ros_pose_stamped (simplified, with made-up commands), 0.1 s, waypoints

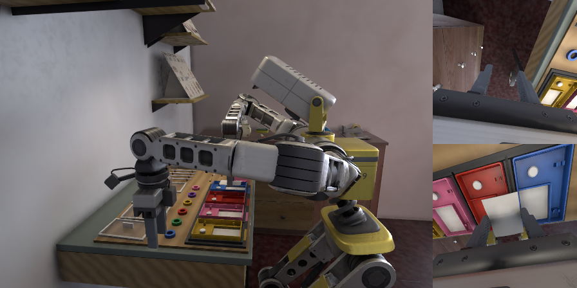R 324 -98 84, 0 8 -100, -7 -99 -8, 57. L 473 369 138, -1 0 -100, -7 -100 0, 46. Base. Camera 296 911 479, 8 -97 -24, -100 -8 -2
right_pose: {position: {x: 0.3241, y: -0.0980, z: 0.0843}, orientation: {x: -0.998, y: 0.037, z: 0.002, w: 0.041}}
right_gripper: {position: 0.0566}
left_pose: {position: {x: 0.4734, y: 0.3689, z: 0.1377}, orientation: {x: 0.999, y: -0.036, z: -0.004, w: 0.000}}
left_gripper: {position: 0.0459}
base: {forward: 0.0000, left: 0.0000, turn_left: 0.000}

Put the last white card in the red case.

right_pose: {position: {x: 0.3147, y: -0.0492, z: 0.0627}, orientation: {x: -0.998, y: 0.037, z: 0.001, w: 0.045}}
right_gripper: {position: 0.0563}
left_pose: {position: {x: 0.4734, y: 0.3686, z: 0.1377}, orientation: {x: 0.999, y: -0.034, z: 0.003, w: 0.000}}
